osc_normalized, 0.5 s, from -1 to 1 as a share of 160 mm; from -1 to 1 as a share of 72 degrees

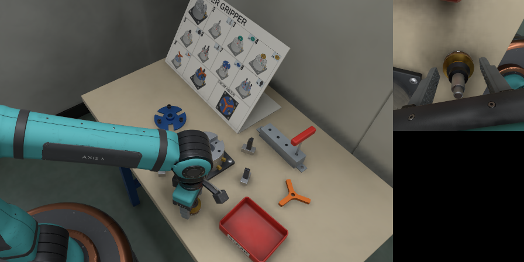R 489 -146 30, 0 0 -100, -78 -63 0, 66. Camera 324 -507 840, 27 55 -79, 90 -44 0

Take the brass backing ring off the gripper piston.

[0.000, 0.002, 0.036, 0.001, 0.002, 0.000, 0.31]
